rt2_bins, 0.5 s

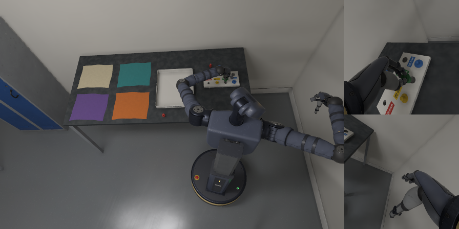R 374 -483 336, 0 0 -100, 100 0 0, 96, tips 15 -12 123, 21 106 124, 4 106 125, -13 107 122, -28 104 102. L 636 116 96, 0 0 -100, -92 39 0, 5, tips 15 -38 124, 24 -58 125, 7 -57 125, -10 -43 56, -22 -42 51. Base. Camera -574 76 1734, 42 21 -88, 27 -96 -9

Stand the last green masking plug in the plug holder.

0 128 128 128 128 128 128 0 128 128 128 128 128 128 128 128 128 128 128 128 128 128 128 130 125 116 128 128 127 255 128 128 128 128 128 128 128 128 128 128 128 128 128 128 128 128 128 128
